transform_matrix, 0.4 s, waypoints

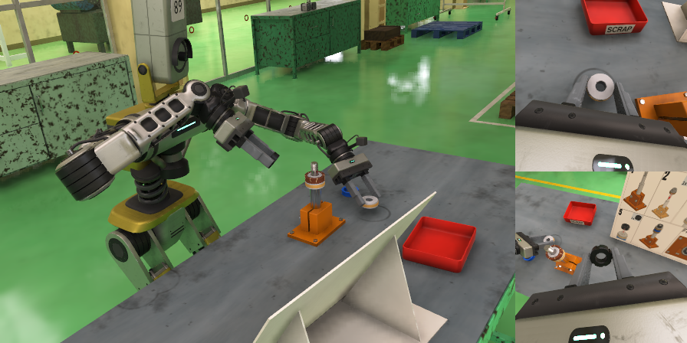R 453 -114 266, 74 20 -65, 36 -92 13, 37. L 562 191 44, 69 -31 -66, -41 -91 0, 47. Base. Camera 990 -914 663, -53 74 -40, 83 55 -9
right matrix: 0.573 0.359 0.737 0.453 0.327 -0.924 0.195 -0.114 0.751 0.130 -0.647 0.266; gripper: 0.037
left matrix: 0.602 -0.409 0.686 0.562 -0.271 -0.912 -0.307 0.191 0.751 -0.001 -0.660 0.044; gripper: 0.047
base: 0.000 0.000 0.000

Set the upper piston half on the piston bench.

right matrix: 0.573 0.359 0.737 0.452 0.328 -0.924 0.195 -0.114 0.752 0.130 -0.647 0.266; gripper: 0.027
left matrix: 0.603 -0.404 0.688 0.564 -0.267 -0.915 -0.304 0.193 0.752 0.000 -0.659 0.019; gripper: 0.037
